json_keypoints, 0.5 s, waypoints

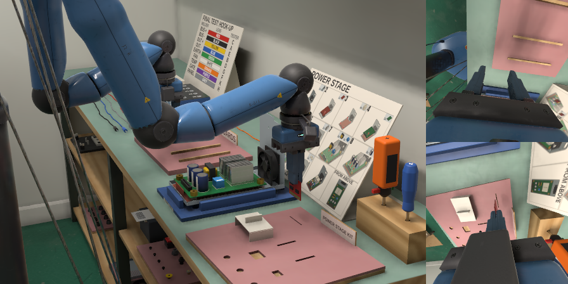R 528 -212 123, 1 0 -100, 100 5 1, 1. L 368 252 137, 0 0 -100, 100 0 0, 50. Base. Camera -139 -1462 704, 33 88 -33, 93 -36 -3
{"right": {"points": [527.0, -211.6, 242.6, 517.3, -212.2, 122.6, 538.0, -211.2, 122.7]}, "left": {"points": [368.6, 251.4, 256.6, 403.5, 251.6, 136.5, 333.4, 251.5, 136.6]}, "base": [0.0, 0.0, 0.000]}

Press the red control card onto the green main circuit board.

{"right": {"points": [459.5, -127.9, 275.4, 448.9, -127.8, 155.4, 469.2, -127.3, 155.4]}, "left": {"points": [368.6, 251.7, 256.6, 403.5, 251.8, 136.5, 333.4, 251.7, 136.6]}, "base": [0.1, -0.1, 0.000]}
